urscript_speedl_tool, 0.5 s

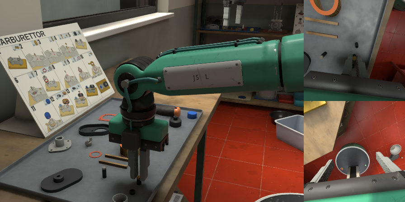R 336 145 1359, 0 100 0, 60 0 80, 110. L -24 372 577, 0 100 1, 93 0 -37, 11. Base. Camera 404, 0 34 94, 100 -1 0

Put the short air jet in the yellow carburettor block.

speedl(in_tool([0.000, 0.000, 0.000, 0.00, 0.00, 0.00]), a=5) # right
rq_move(0) # right
speedl(in_tool([0.000, -0.002, -0.011, 0.00, 0.00, 0.00]), a=5) # left
rq_move(254) # left
set_base([0.000, 0.000, 0.000])
